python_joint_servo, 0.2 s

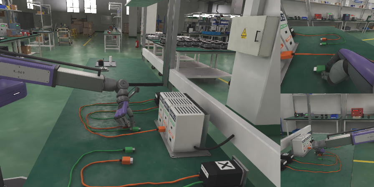R joints -28 78 204 -50 -84 149, 747 177 14, 56 -11 -82, -20 -98 0, 0, tips 17 35 122, 16 63 122, 7 33 79, -8 30 72, -17 30 63. Torso joints 611. Base. Camera 996 -693 499, -23 92 -32, 97 25 4
arm.servo_j([-0.481, 1.363, 0.204, -0.865, -1.458, 2.604])
arm.gripper.move(0.000)
arm.move_thumb(0.017, 0.035, 0.122)
arm.move_index(0.016, 0.063, 0.122)
arm.move_middle(0.007, 0.033, 0.079)
arm.move_ring(-0.008, 0.030, 0.072)
arm.move_little(-0.017, 0.030, 0.063)
torso.move(0.611)
base.move(0.000, 0.000, 0.000)

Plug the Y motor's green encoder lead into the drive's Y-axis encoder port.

arm.servo_j([-0.480, 1.362, 0.205, -0.865, -1.457, 2.604])
arm.move_thumb(0.016, 0.047, 0.118)
arm.move_index(0.017, 0.054, 0.120)
arm.move_middle(0.007, 0.032, 0.074)
arm.move_ring(-0.008, 0.028, 0.067)
arm.move_little(-0.016, 0.030, 0.058)
